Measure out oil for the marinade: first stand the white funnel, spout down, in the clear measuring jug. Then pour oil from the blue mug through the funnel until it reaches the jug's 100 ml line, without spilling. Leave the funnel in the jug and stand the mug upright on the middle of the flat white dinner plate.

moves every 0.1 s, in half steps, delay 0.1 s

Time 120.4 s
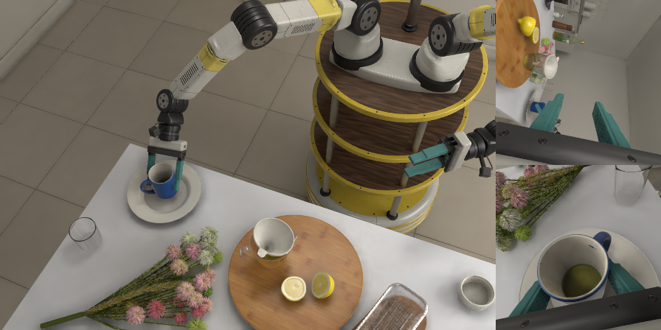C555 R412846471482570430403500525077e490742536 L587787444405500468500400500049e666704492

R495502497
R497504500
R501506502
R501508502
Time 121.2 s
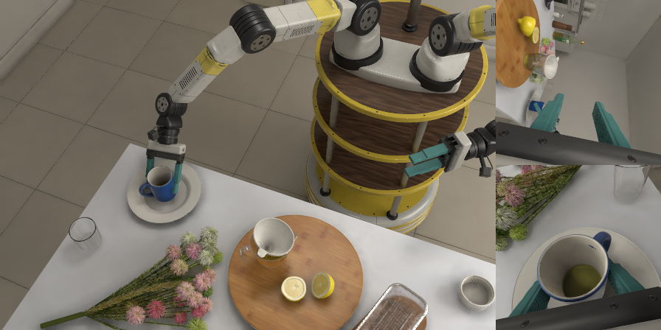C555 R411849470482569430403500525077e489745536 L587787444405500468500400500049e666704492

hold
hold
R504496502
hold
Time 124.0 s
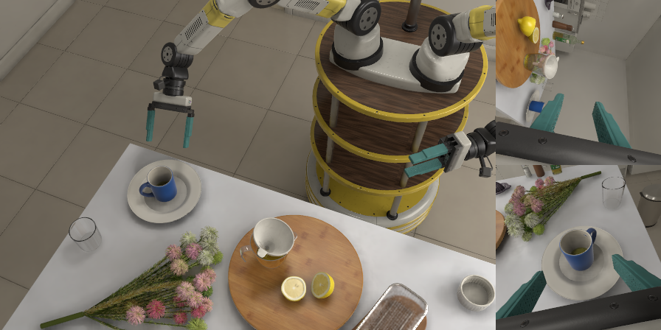C555 R418823496482570431403500525110e497718549 L587787444405500468500400500049e666704492

hold
hold
hold
hold
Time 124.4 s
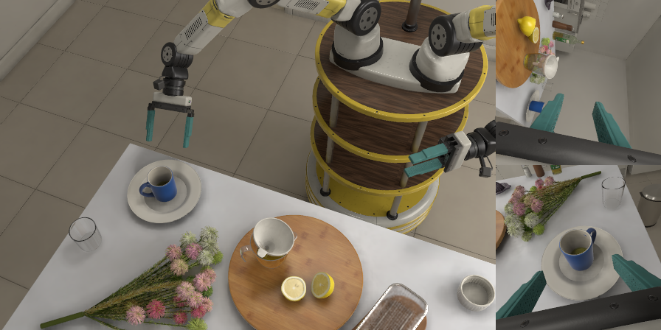C555 R418823496482570431403500525110e497718550 L587787444405500468500400500049e666704492

hold
hold
hold
hold
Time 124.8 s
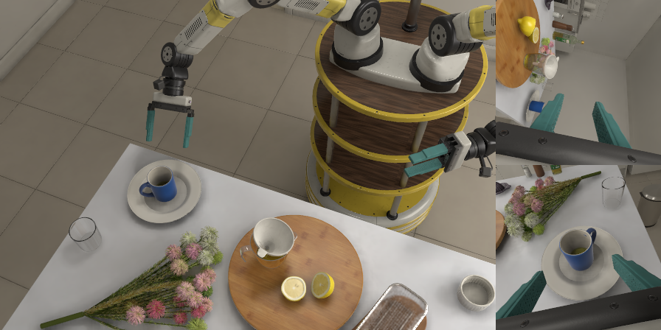C555 R418823496482570431403500525110e497718550 L587787444405500468500400500049e666704492

hold
hold
hold
hold
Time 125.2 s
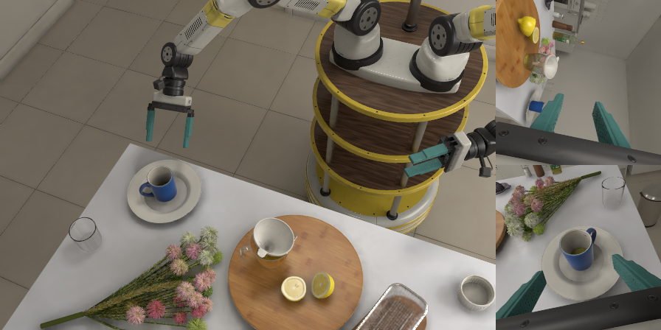C555 R418823496482570431403500525110e497718550 L587787444405500468500400500049e666704492

hold
hold
hold
hold
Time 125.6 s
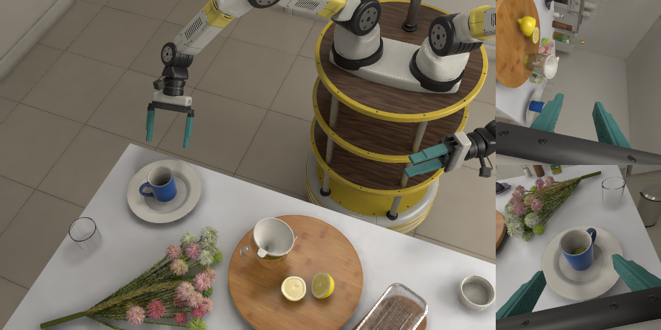C555 R418823496482570431403500525110e497718550 L587787444405500468500400500049e666704492

done
